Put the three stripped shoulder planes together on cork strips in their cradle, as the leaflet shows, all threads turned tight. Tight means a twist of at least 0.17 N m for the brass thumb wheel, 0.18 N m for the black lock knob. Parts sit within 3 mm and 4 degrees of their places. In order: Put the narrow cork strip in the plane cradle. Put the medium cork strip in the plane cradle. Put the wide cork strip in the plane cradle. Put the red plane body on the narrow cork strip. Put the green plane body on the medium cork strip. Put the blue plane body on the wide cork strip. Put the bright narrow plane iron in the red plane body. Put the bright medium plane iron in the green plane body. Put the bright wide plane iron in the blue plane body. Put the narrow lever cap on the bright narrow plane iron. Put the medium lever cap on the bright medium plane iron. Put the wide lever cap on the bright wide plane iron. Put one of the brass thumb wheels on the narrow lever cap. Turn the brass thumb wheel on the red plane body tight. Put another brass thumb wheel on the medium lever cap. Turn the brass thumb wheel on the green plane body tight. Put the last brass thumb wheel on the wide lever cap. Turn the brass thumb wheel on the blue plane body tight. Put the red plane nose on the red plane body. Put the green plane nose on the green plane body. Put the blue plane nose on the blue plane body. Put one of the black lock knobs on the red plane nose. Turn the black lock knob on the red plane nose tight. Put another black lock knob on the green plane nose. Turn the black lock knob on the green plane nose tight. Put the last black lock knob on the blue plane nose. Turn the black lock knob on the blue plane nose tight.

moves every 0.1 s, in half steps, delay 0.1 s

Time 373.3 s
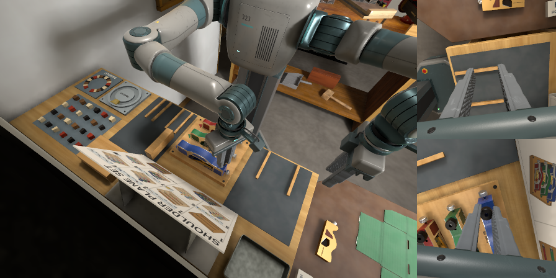C555 R517640323500600500415500447019e456575383 L591624304500600500447500415040e671561330

R498506504500484500500
R498512504500470500500
R497516505500472500500
R498512504
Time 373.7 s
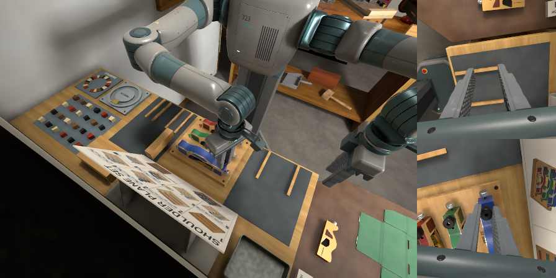C555 R517642323500600500421500439019e456576383 L591624304500600500447500415040e672561330

R500508503
R501504502
R501502502
R500502503
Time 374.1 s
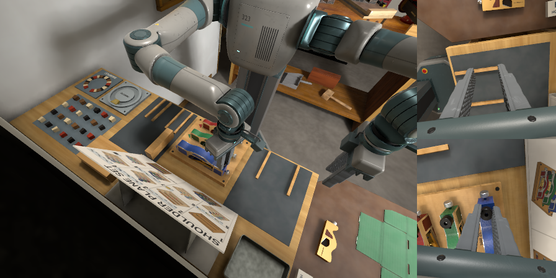C555 R517643323500600500423500436019e456577383 L591624304500600500447500415040e672561330

R498502504
R498502504
hold
hold
